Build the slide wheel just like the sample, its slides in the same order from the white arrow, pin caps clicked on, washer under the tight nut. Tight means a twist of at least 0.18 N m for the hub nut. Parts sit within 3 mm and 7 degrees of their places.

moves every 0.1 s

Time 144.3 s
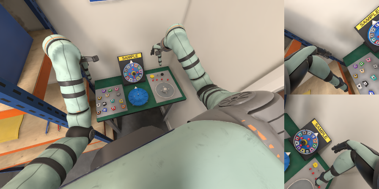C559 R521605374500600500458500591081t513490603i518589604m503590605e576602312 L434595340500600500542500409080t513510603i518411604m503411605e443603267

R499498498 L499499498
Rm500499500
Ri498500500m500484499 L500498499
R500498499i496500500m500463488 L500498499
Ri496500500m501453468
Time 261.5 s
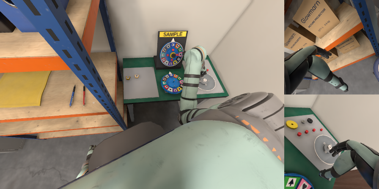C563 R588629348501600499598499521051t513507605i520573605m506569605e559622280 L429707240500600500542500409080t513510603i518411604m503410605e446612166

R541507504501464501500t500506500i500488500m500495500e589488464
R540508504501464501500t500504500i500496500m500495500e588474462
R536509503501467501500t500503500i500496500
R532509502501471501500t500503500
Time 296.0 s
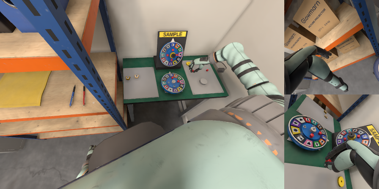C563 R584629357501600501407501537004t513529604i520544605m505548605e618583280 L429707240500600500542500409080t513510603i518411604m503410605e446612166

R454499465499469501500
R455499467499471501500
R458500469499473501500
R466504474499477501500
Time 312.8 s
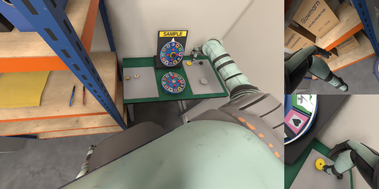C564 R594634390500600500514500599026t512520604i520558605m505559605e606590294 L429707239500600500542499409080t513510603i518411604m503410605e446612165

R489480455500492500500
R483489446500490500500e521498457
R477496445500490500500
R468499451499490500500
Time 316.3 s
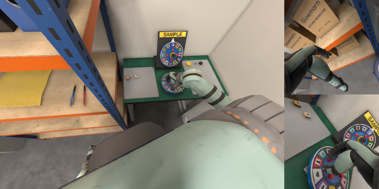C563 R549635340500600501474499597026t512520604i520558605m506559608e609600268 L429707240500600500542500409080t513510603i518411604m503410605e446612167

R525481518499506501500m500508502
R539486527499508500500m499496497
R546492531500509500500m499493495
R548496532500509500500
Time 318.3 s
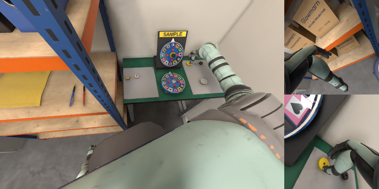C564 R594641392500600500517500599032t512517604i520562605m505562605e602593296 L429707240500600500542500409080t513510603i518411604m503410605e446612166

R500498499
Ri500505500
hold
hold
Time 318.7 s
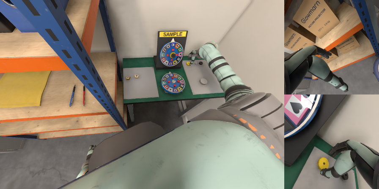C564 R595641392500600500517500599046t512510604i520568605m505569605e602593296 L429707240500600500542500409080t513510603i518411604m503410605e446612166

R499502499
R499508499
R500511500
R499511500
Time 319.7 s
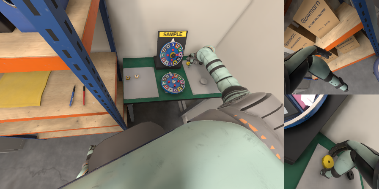C563 R595647392500600500517500599045t512511604i520568605m505569605e601595296 L429707240500600500542500409080t513510603i518411604m503410605e446612166

Ri500495500
R499499499t500504500i500495500m500495500
Rt500504500i500495500m500495500
Ri500495500m500495500
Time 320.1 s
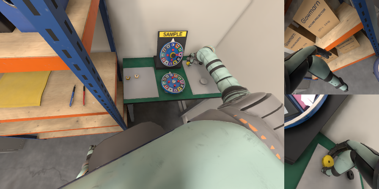C563 R595647392500600500517500599034t512516604i520562605m505563605e601595296 L429707240500600500542500409080t513510603i518411604m503410605e446612166

Rt500504500i500495500m500495500
Rt500499500i500495500m500499500
Rt501501500i499500500
Rt501506499i499499499m500498499
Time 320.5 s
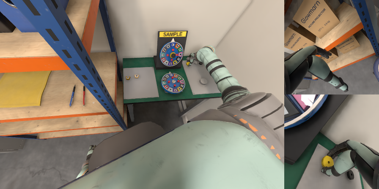C563 R594647392500600500517500599031t512516605i520558605m505561605e601595297 L429707240500600500542500409080t513510603i518411604m503410605e446612166

Rt501511498i499498499m500496499
Rt501512498i500496499m500495499
R500497500i500495499
R500488500500499500500m500494499
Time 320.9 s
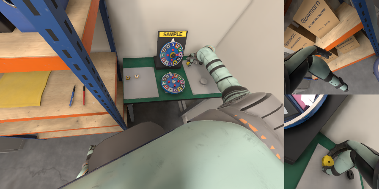C564 R595646392500600500517500599029t513518604i520559605m505561605e601595296 L429707240500600500542500409080t513510603i518411604m503410605e446612166

R499475498501497500500
R498463492501490500500
R496459483500482500500
R492470466500478500500
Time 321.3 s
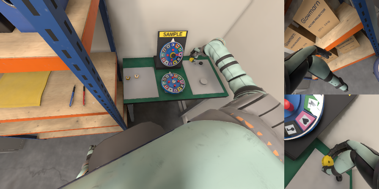C564 R593632387500600501497499600029t513518604i520558605m506560605e608589293 L429707239500600500542500409080t513510603i518411604m503410605e446612166

R487484451500476500500
R481493446499475500500e522492460
R475497448499475500500e515496464
R465499455499476501500e509497474
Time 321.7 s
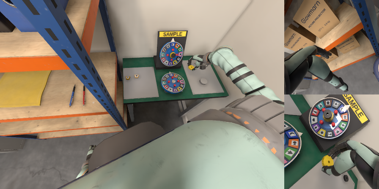C563 R584629364501600501461499592029t513518604i520558605m506560605e618585276 L429707240500600500542500409080t513510603i518411604m503410605e446612166

R457500461499476501500e505498485
R455500466498476501500e502499493
R456500470498478501500
R462499475499481500500
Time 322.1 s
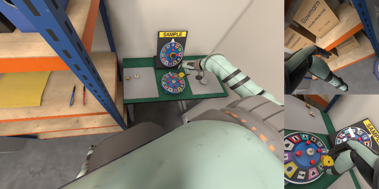C563 R567630352501600501435500576029t513518604i520558605m506560605e619585272 L429707240500600500542500409080t513510603i518411604m503410605e446612166

R469500479500484500500
R477502484500490501500
R485504490499495501500
R492502495499497501500
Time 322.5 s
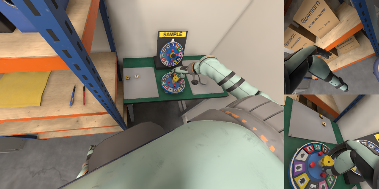C563 R557631345501600501424500564029t513518604i520558605m506560605e618585273 L429707240500600500542500409080t513510603i518411604m503410605e446612166

hold
R500499500
hold
hold
R499499500
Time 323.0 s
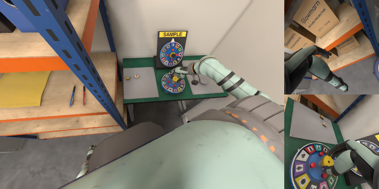C563 R556632344500600500423500563029t513518604i520558605m506560605e618586273 L429707240500600500542500409080t513510603i518411604m503410605e446612166

R498500501
R498502500
R499504500
R500505500
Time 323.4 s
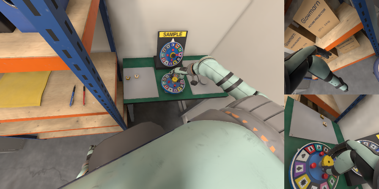C563 R556633345500600500423500564029t513518604i520558605m506560605e618587273 L429707240500600500542500409080t513510603i518411604m503410605e446612166

R499506499
R499506499t499510498m500494498
R500505500e497507498
R500502500
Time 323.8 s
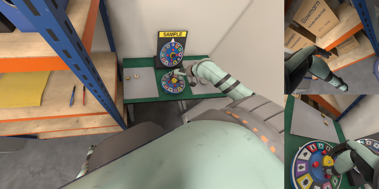C563 R556636345500600500423500564029t512518604i520558605m506560605e617589272 L429707240500600500542500409080t513510603i518411604m503410605e446612166

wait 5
R500500500
hold
hold
Rt500508499i500497500m499496499
Rt500503500i500499500m500499500
Rt500499500i500501500m500501500
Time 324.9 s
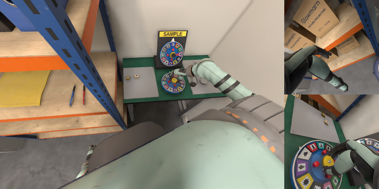C563 R556636345500600500423500564030t512517605i521559605m506561605e617589272 L429707240500600500542500409080t513510603i518411604m503410605e446612166

Rt500499500i500501500
Rt500498500i500502500m500502500
Rt500498500i500503500m500502500
Rt500494500i500507500m500506500
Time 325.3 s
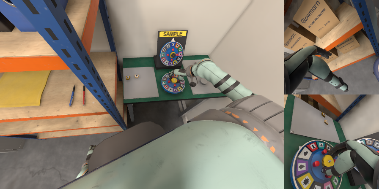C564 R556636344500600500423500564035t512515605i521561605m506563605e616589272 L429707239500600500542500409080t513510603i518411604m503410605e446612166

Ri500507500m500506500
hold
Ri499503500
hold
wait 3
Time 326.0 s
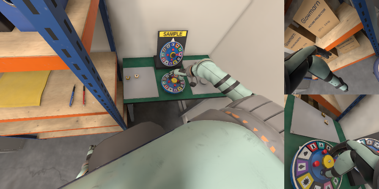C564 R556636345500600500423500564046t512510605i520568605m506569605e616589272 L429707239500600500542500409080t513510603i518411604m503410605e446612166

R499496500
R499485500
R499476500
R499483499
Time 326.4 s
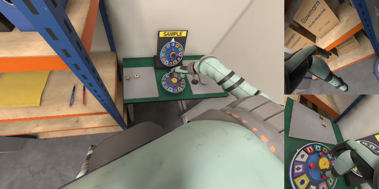C564 R556630345500600500423500564046t512510605i520568605m506569605e618586273 L429707239500600500542500409080t513510603i518411604m503410605e446612166

R499493499
hold
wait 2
Rt501498501i500504501m499496498
R500498500t500491501i497510501m498485491
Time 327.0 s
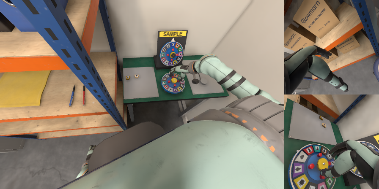C564 R556629344500600500423500564047t513509605i520571606m505566604e619585273 L429707239500600500542500409080t513510603i518411604m503410605e446612166

Rt500485500i495516500m499473476
Rt500483498i495516498m500473465
Rt501487498i496510498m502485469
Rm501494481
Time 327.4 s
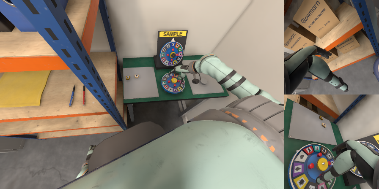C564 R556629345500600500423500564057t513493604i514587605m505538571e619585273 L429707239500600500542500409080t513510603i518411604m503410605e446612166

Rt500497499
Rm500499497
Ri499501500m500500498
hold
R501499501500501499500t500507501i499493501
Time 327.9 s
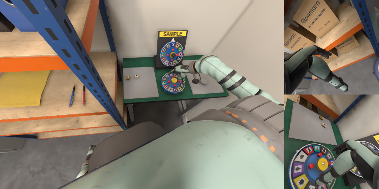C564 R556629345500600500423500564060t513490603i513589604m505536563e619585273 L429707239500600500542500409080t513510603i518411604m503410605e446612166

R513498509500504499500t500511498i500488495
R526498518500508500500t500514493i500488492
R539498526500516500500t500514487i501491488e501499497
R547498532500522500500t500510488i500492489e499502498
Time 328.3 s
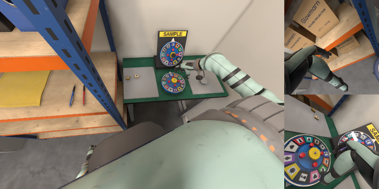C564 R567629352500600500432500574037t513505598i513573598m505536562e619583273 L429707240500600500542500409080t513510603i518411604m503410605e446612166

R550498535501525500500t500511493i500490494
R550499537501526499500t501510497i501490497
R546498541501526499500t500503499i500498499
R542498545501526499500t500504499i500497499m500500498
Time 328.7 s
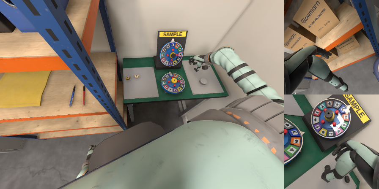C563 R589630369499600500465500594021t514516590i514563592m505536562e618584278 L429707240500600500542500409080t513510603i518411604m503410605e446612166

R538498549500526499500t500501500i500497500m500501500
R534500549501526499500m500500501
R528509541501523498500t500502500m500500501
R521518531501520498500t500501500i500498500
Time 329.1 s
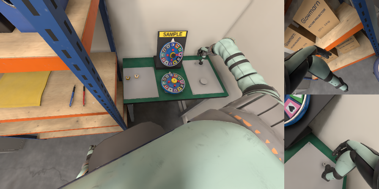C564 R605632389499600499502501600018t514518590i514560591m505537563e611584293 L429707239500600500542500409080t513510603i518411604m503410605e446612166

R511523517501514498500i500499500
R503523505501508498500i500498500
R500514500501504499500i500501500
Ri500501500
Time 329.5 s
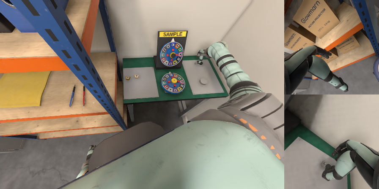C564 R608641394500600499516501599017t514519590i514559591m505537562e605588298 L429707239500600500542500409080t513510603i518411604m503410605e446612166

hold
hold
hold
hold
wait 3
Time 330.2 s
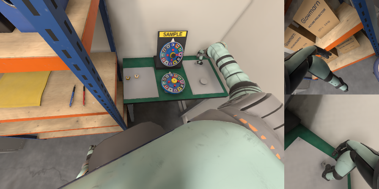C563 R608641394500600500517500599017t514518590i514560592m505537562e605589298 L429707239500600500542500409080t513510603i518411604m503410605e446612166

R499506499
R500514500
R500514500
R500511499t500501500
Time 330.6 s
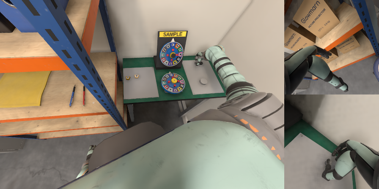C564 R608647394500600500517500599017t514518590i514560592m505537562e603590299 L429707239500600500542500409080t513510603i518411604m503410605e446612166

R499505499
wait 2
R500498499
Rt500502500i500497500
Rt501505500i501495500
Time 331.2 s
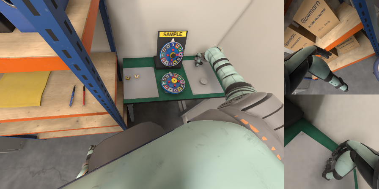C563 R608648394500600500517500599016t514520590i514559592m505537562e602591299 L429707239500600500542500409080t513510603i518411604m503410605e446612166

hold
Ri501495500
Ri500495500
Rt500501500i500495500
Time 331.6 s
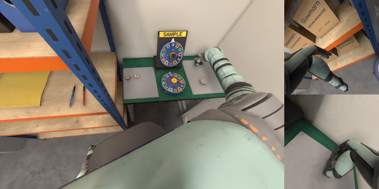C563 R608648394500600500517500599008t514524590i515553592m505537562e602591299 L429707239500600500542500409080t513510603i518411604m503410605e446612166

Rt500502500i500495500
Rt500503500i501495500
Rt500500499i500499499
Rt500502498i500498498m500500498
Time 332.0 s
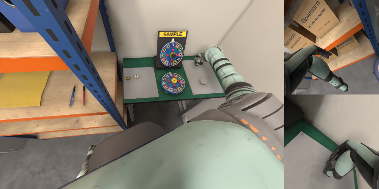C563 R608648394500600500517500599005t514525591i515549592m505537562e602591299 L429707240500600500542500409080t513510603i518411604m503410605e446612166

Ri500498498m500500497
R500495499t501503499i501496499
R500490499m500500497
R500480499
